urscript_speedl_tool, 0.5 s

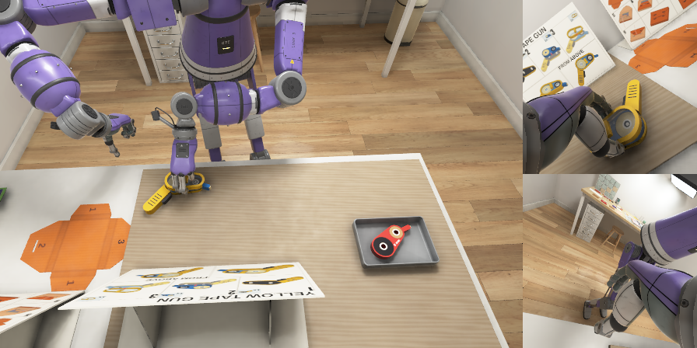R -425 714 639, 0 100 0, 21 0 98, 70, tips 15 4 124, 24 89 126, 6 89 125, -10 41 66. L -228 747 521, -3 100 0, 1 0 100, 52, tips 17 -11 124, 24 -79 125, 7 -77 126, -10 -37 59. Base. Camera 1591, 0 81 59, 100 0 0

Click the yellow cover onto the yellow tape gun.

speedl(in_tool([0.000, 0.000, 0.000, 0.00, 0.00, 0.00]), a=5) # right
rq_move(68) # right
set_thumb([0.000, 0.000, 0.000]) # right
set_index([0.000, 0.000, 0.000]) # right
set_middle([0.000, 0.000, 0.000]) # right
set_ring([0.000, 0.000, 0.000]) # right
speedl(in_tool([0.007, 0.001, 0.011, 0.01, -0.01, 0.00]), a=5) # left
rq_move(155) # left
set_thumb([0.000, 0.000, 0.000]) # left
set_index([0.000, 0.000, 0.000]) # left
set_middle([0.000, 0.000, 0.000]) # left
set_ring([0.000, 0.000, 0.000]) # left
set_base([0.000, 0.000, 0.000])
